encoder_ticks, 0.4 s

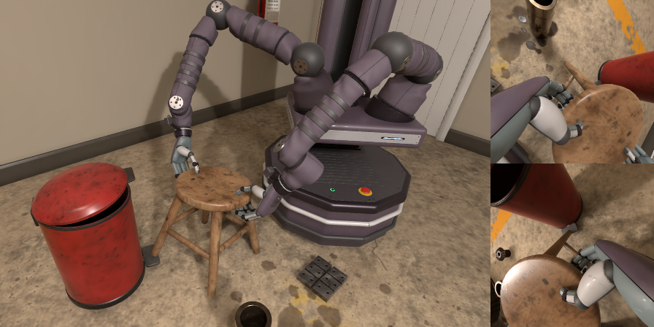R joints -56 -50 -126 110 -9 22 34, 244 -566 306, 69 62 -39, 7 -58 -81, 29, tips 16 22 139, 21 69 141, 4 63 141, -13 61 136, -28 62 120. L joints -44 84 4 74 43 19 40, 364 -401 310, -57 -74 -36, -56 3 83, 28, tips 16 -26 139, 21 -71 140, 4 -66 141, -13 -63 135, -28 -66 121. Torso joints 101. Camera 1107 -394 908, -85 1 -53, -2 100 5
1410,1476,620,3301,1951,2302,2432,29,16,22,139,21,69,141,4,63,141,-13,61,136,-28,62,120,1547,2999,2099,2892,2537,2267,2501,28,16,-26,139,21,-71,140,4,-66,141,-13,-63,135,-28,-66,121,101

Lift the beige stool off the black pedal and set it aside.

1367,1552,608,3294,1969,2348,2505,14,16,55,128,20,48,133,5,50,135,-12,57,134,-28,61,120,1497,2979,2037,2851,2512,2366,2609,13,9,-53,129,20,-52,134,5,-53,135,-12,-58,134,-28,-66,121,102
